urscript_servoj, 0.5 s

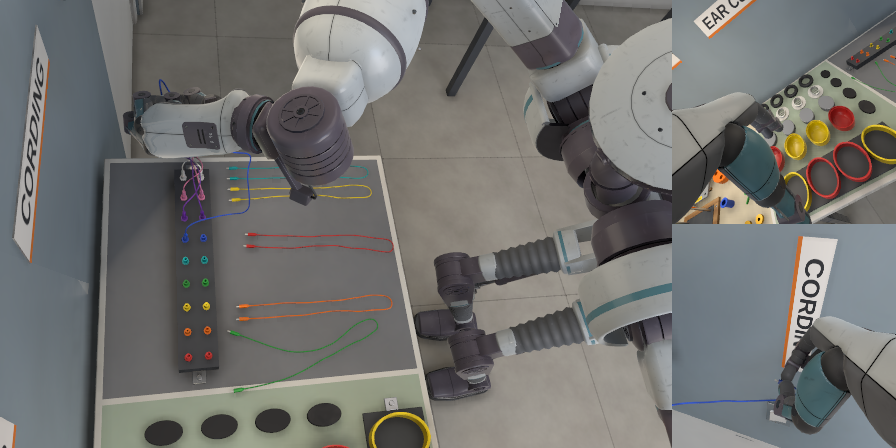R joints 164 17 -111 90 -121 94 -154, 854 -75 417, 26 -84 -47, 96 29 0, 0, tips 25 48 133, 27 68 136, 8 55 79. L joints 5 69 76 133 89 -100 22, 434 518 253, 0 0 -100, -100 0 0, 119, tips 21 14 152, 30 -130 154, 6 -130 154. Torso joints 281. Base. Camera 805 437 1068, -22 -44 -87, -98 11 19
servoj([2.8682, 0.2915, -1.9314, 1.5708, -2.1038, 1.6377, -2.6832]) # right
rq_move(255) # right
set_thumb([0.025, 0.048, 0.133]) # right
set_index([0.027, 0.068, 0.136]) # right
set_middle([0.008, 0.055, 0.079]) # right
servoj([0.0786, 1.1991, 1.3344, 2.3146, 1.5500, -1.7432, 0.3868]) # left
rq_move(0) # left
set_thumb([0.021, 0.014, 0.152]) # left
set_index([0.030, -0.130, 0.154]) # left
set_middle([0.006, -0.130, 0.154]) # left
set_torso([0.281])
set_base([0.000, 0.000, 0.0000])

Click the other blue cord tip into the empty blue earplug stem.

servoj([2.7442, 0.3480, -2.0363, 1.6624, -2.3436, 1.4830, -2.6473]) # right
set_thumb([0.025, 0.053, 0.130]) # right
set_index([0.029, 0.061, 0.132]) # right
set_middle([0.008, 0.055, 0.078]) # right
set_base([0.000, 0.000, 0.0002])
